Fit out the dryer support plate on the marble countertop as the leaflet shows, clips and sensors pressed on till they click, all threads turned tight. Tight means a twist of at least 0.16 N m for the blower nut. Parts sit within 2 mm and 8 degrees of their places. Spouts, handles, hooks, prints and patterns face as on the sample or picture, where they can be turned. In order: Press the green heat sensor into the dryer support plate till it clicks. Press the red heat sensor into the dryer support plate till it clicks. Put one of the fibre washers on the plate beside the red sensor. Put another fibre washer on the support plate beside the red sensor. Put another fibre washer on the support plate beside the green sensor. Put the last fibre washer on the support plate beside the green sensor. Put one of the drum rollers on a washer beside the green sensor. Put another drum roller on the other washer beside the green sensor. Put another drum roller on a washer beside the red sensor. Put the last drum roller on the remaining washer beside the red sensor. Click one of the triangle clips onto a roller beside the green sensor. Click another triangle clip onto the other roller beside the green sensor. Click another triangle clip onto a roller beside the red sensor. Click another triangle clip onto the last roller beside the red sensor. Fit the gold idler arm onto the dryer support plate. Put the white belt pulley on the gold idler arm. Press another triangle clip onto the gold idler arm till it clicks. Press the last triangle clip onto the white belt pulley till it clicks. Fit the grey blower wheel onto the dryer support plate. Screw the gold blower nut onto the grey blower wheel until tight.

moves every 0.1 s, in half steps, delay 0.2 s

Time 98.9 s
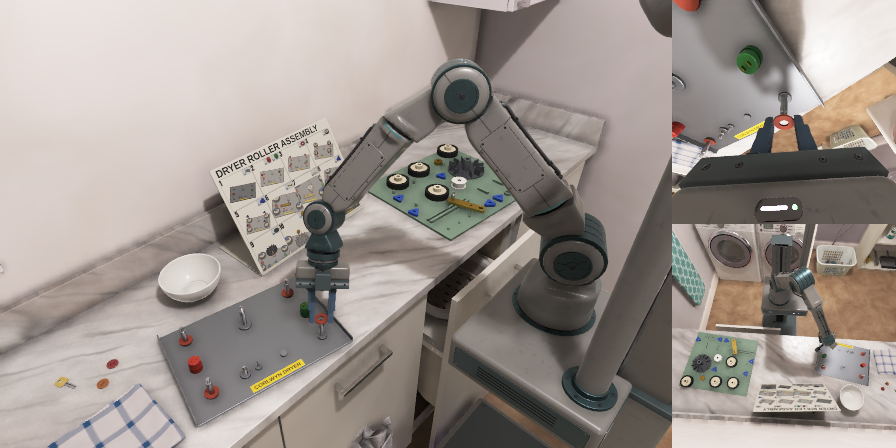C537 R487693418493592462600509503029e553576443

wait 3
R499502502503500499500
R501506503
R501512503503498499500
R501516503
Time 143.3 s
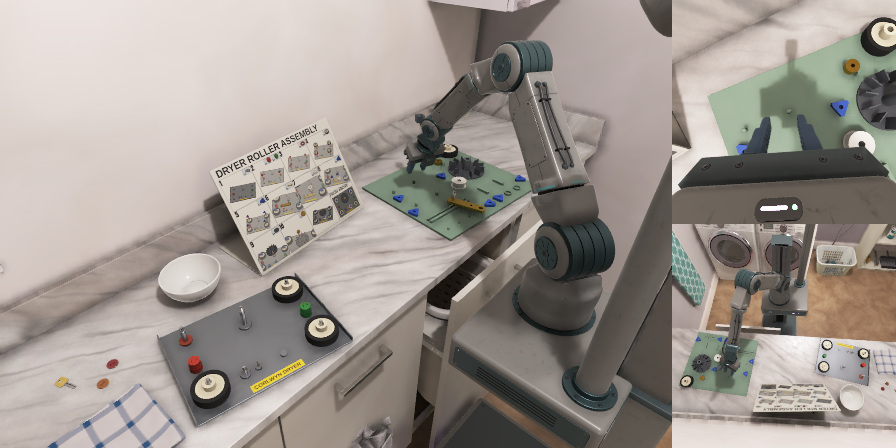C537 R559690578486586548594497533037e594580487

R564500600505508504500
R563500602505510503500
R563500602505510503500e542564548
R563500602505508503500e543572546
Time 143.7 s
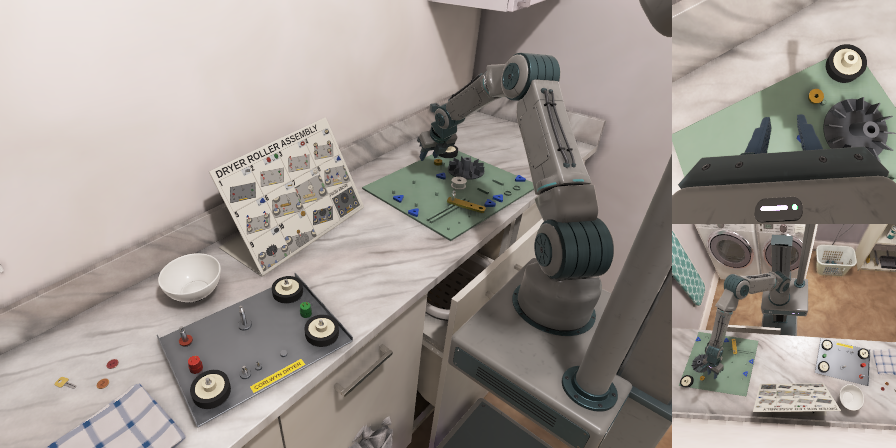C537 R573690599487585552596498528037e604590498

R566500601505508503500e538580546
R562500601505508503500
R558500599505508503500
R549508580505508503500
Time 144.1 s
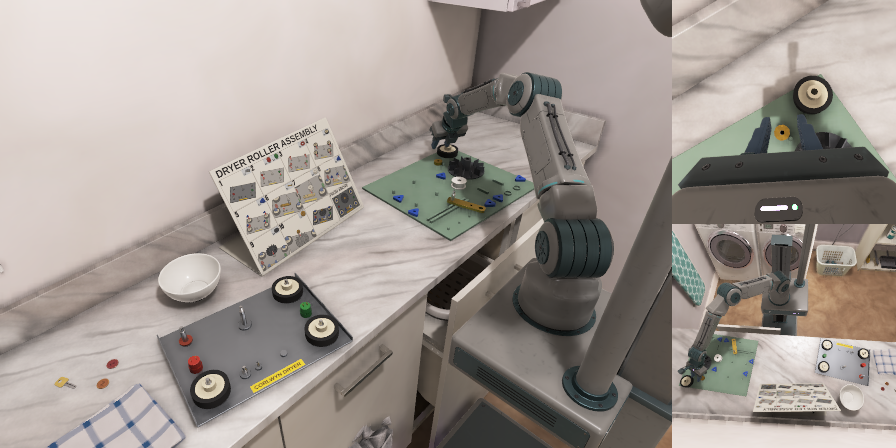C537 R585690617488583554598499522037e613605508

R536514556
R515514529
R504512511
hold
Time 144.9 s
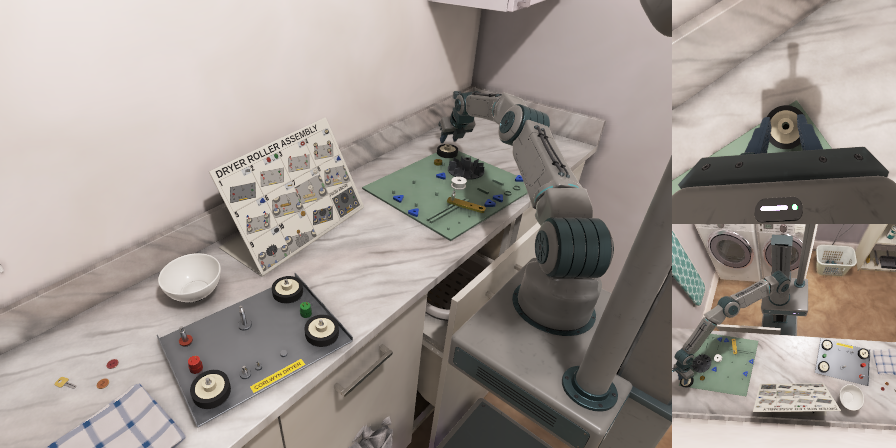C537 R596693635490581557599500517037e614628516

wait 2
R502510501
R504520502
R502526501
R502522501
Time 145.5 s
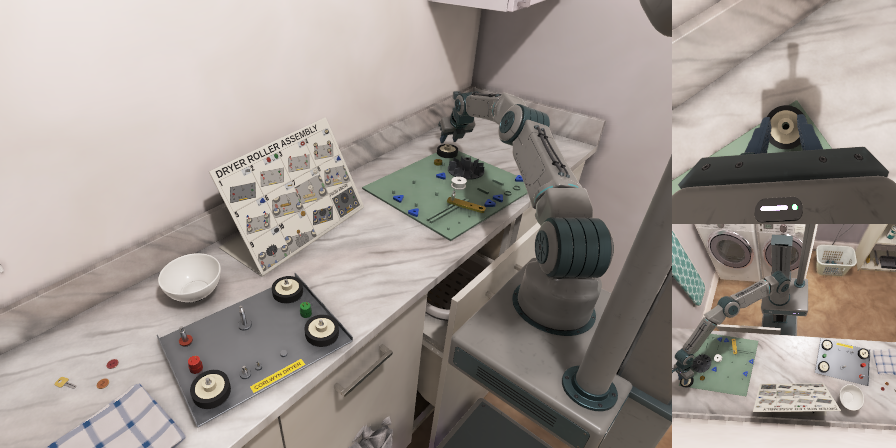C537 R596693635490581557599500517037e614628516

R500516500
R500510500
hold
hold
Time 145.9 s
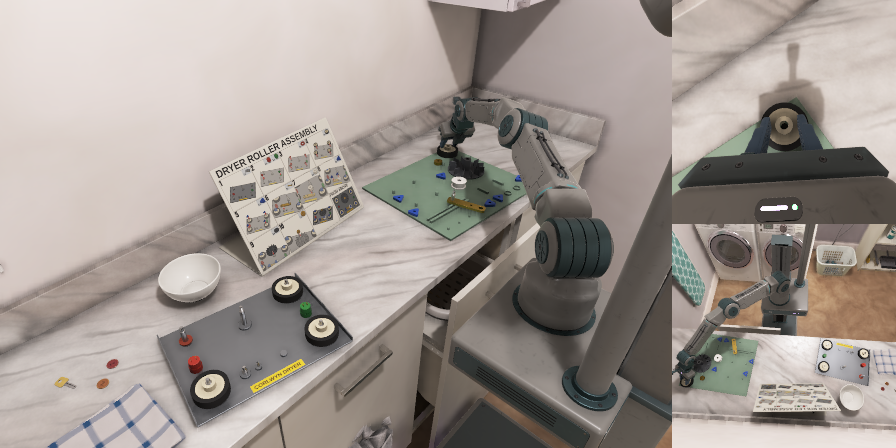C537 R596698635490581557599500517037e614631516

R500500500500502500463
hold
hold
hold
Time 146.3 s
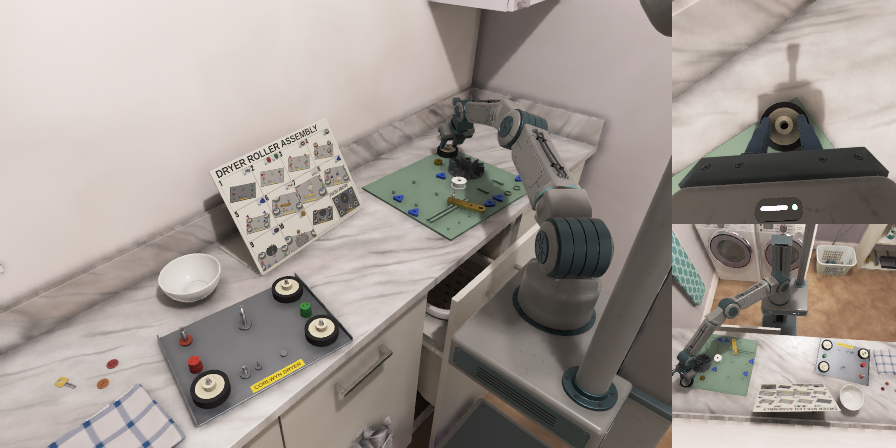C537 R596699635490581557599500517036e614631516

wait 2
R501478498
R497454497
R489424486502498501500
R474416470500496500500
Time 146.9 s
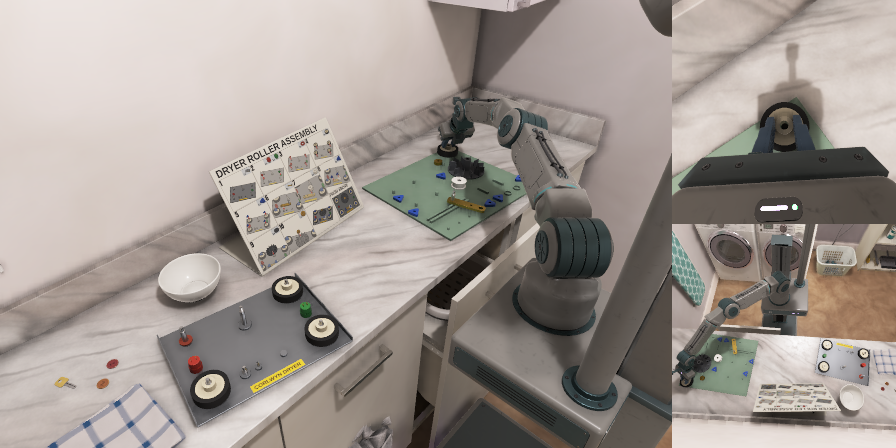C537 R596697635491581557599500516025e614630516

R454436446500494500500
R437472422500492500500
R427496409500492500500
R424498408500490500500
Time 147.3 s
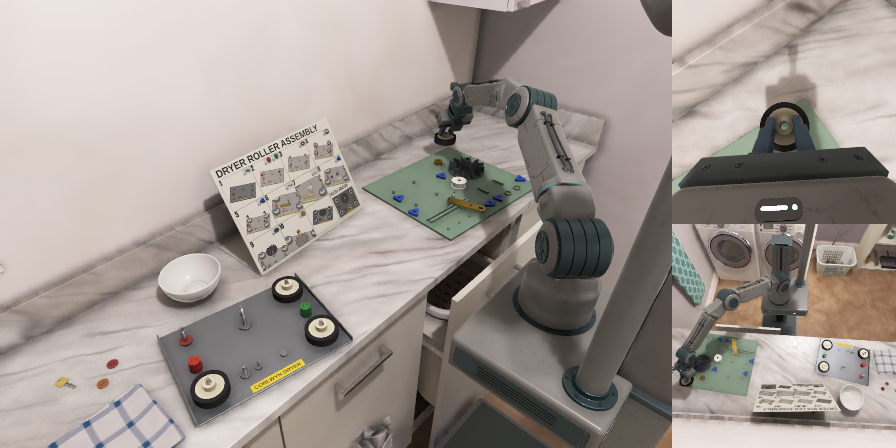C537 R591684630489581558598500519025e614614512

R424500408498490499500
R425500409498490499500
R425500410499492502500e465446457
R425500410499492502500
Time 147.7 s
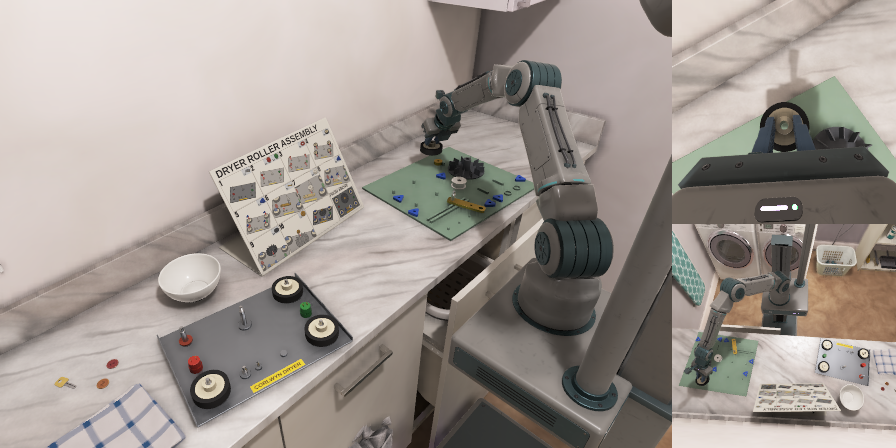C537 R574683609485581557597500526025e608596502

R425500410498490499500
R423498410498490499500
R423498410500490500500
R425500410500490500500
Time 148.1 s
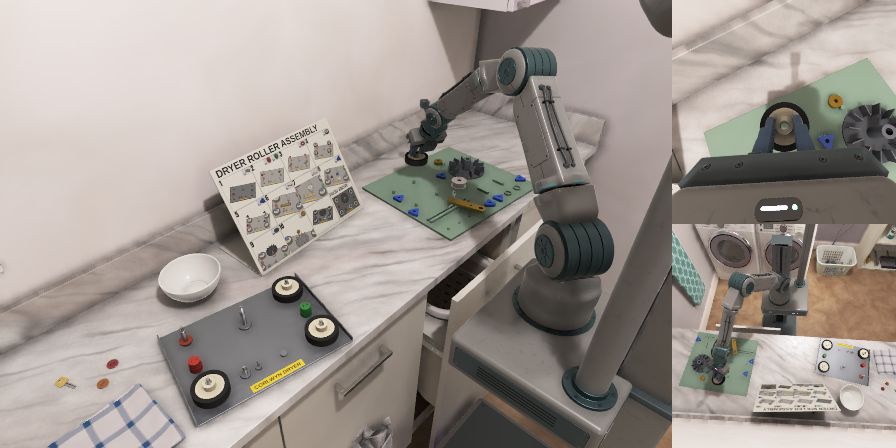C537 R560683593482581556595500531025e600585493

R425500410500490500500
R424500412500492500500
R424498412500492500500
R423498410500490500500
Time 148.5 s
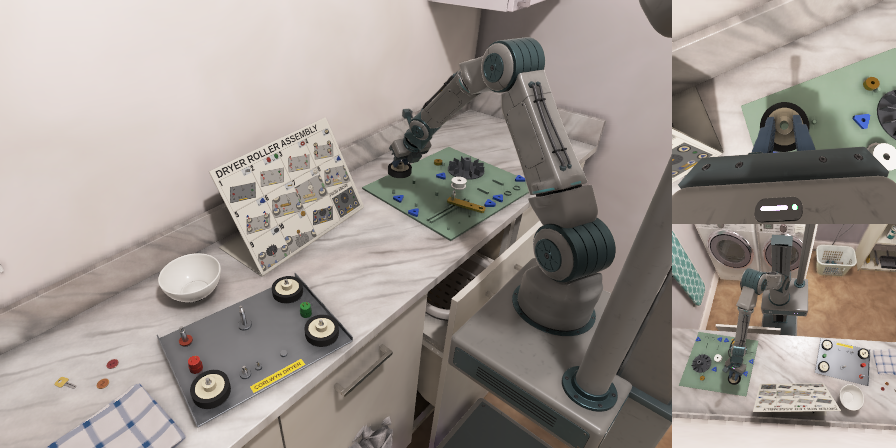C537 R543683572477581554592500539025e588578483

R425500410500490500500
R425500410500492500500
R425500410498492499500
R423498410498490499500
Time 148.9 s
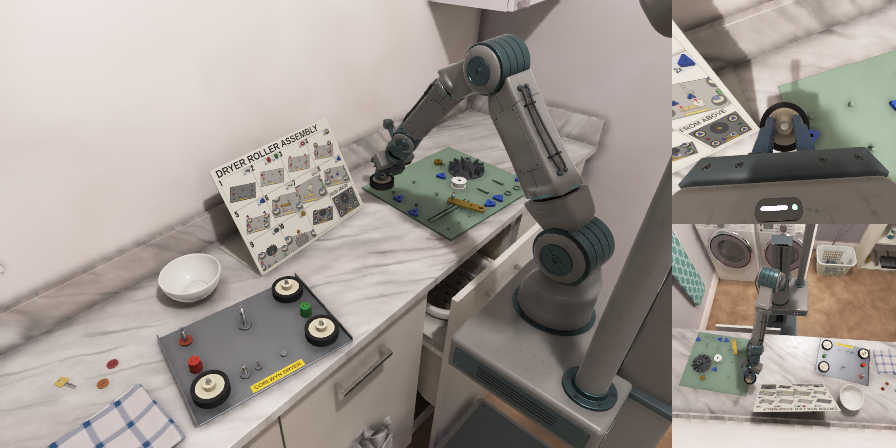C537 R527683554474581553590500544025e576574470

R425498410500490500500
R425500410499490502500
R423500410499490502500
R424500412500492500500
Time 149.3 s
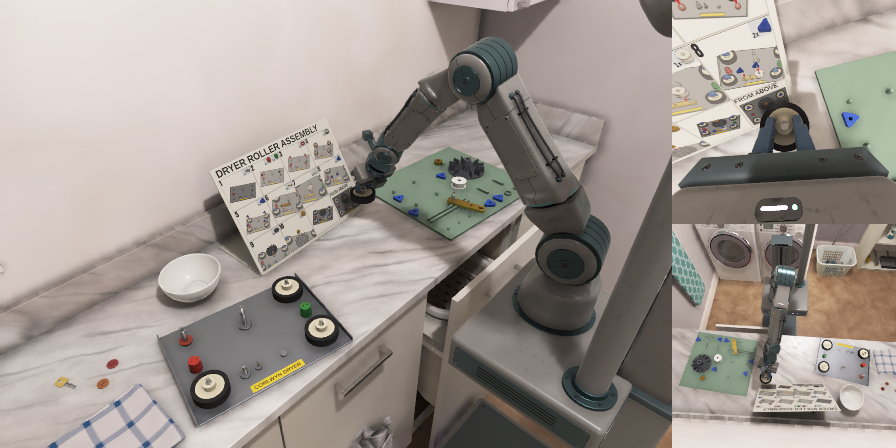C537 R513683538471581551587500549025e566572457

R425500410500492500500
R423498410500490500500
R425498413500490500500
R425500413500490500500
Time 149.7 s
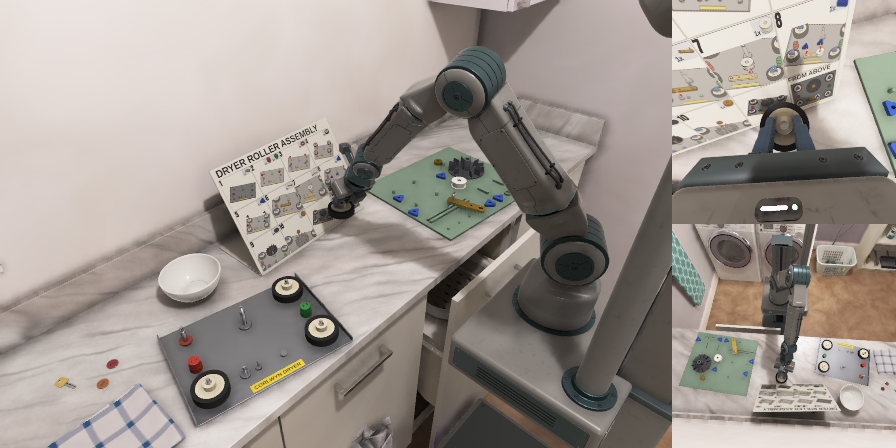C537 R495683517467581548583500556025e558573444

R422500411500490500500
R423498410500492500500e475514449
R424498412502492501500e478514452
R425500410502490501500e476516456
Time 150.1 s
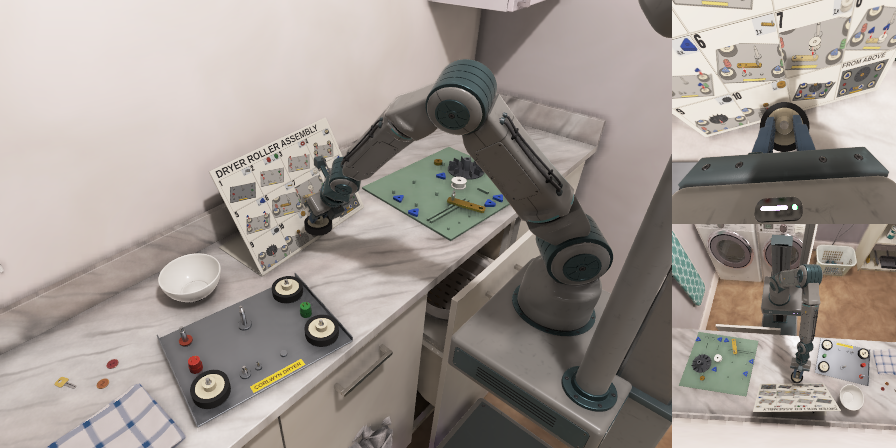C537 R480683499464581546579500561025e552575432

R425500410500490500500e478520457
R424498412499490502500
R424498412499490502500
R424498412500490500500
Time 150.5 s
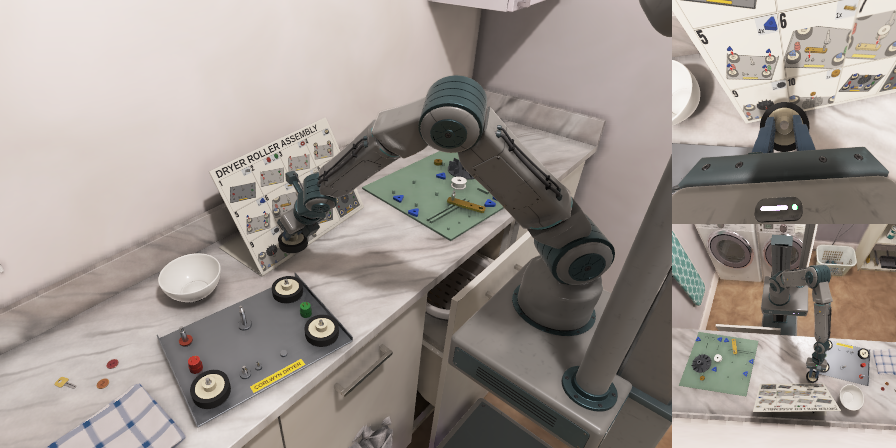C537 R466683483462581544576500565025e547578423

R423498410500490500500
R423500410500490500500
R425498410500490500500
R425498410500490500500
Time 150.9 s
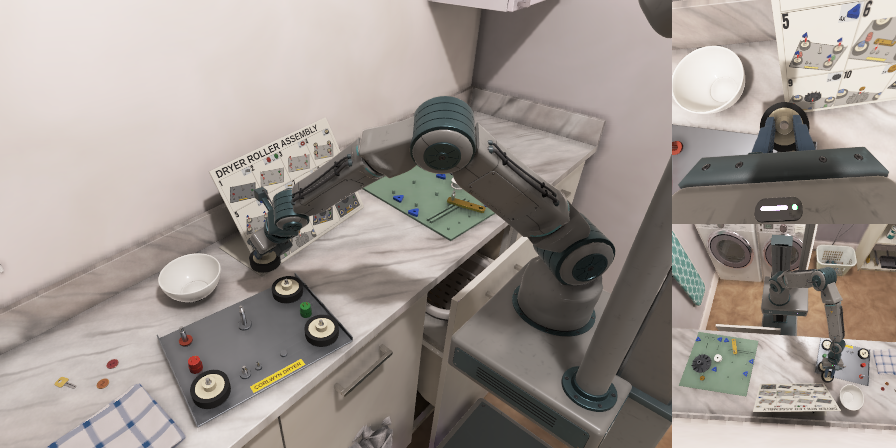C537 R448683462458581541570500571025e542584416

R425498410499490502500
R424500412501492503500
R424498412501492503500
R423498410500490500500
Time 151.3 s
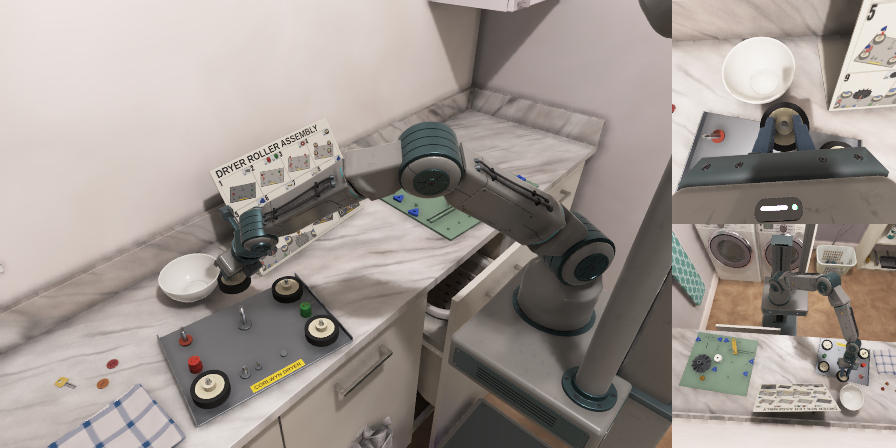C537 R433683444456581538565500576025e537592410

R423498410500490500500
R426500416500490500500
R441506431499492502500
R460510453499494502500
